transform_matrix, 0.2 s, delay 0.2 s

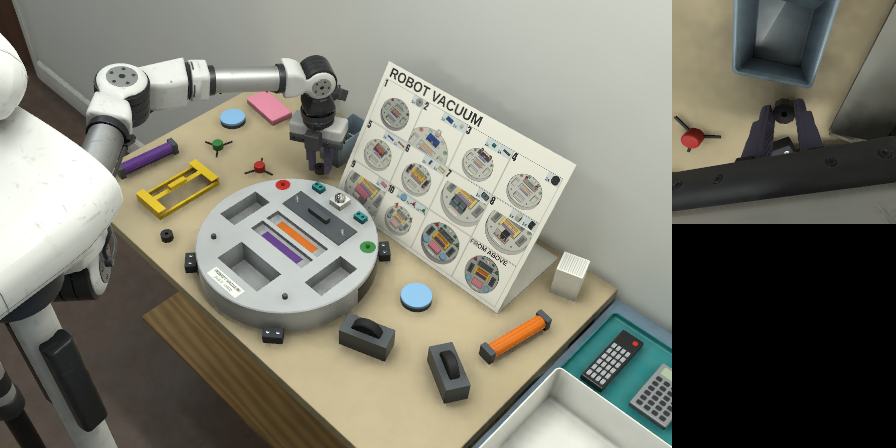R 845 25 831, 1 0 -100, 33 -94 1, 23. Base. Camera -98 -742 1906, 55 42 -72, 61 -79 0
matrix: 0.944 0.329 0.009 0.845 0.329 -0.944 -0.004 0.025 0.008 0.007 -1.000 0.831; gripper: 0.023
base: 0.000 0.000 0.000

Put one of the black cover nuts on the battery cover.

matrix: 0.889 0.457 0.011 0.803 0.457 -0.889 0.002 0.009 0.011 0.003 -1.000 0.899; gripper: 0.012
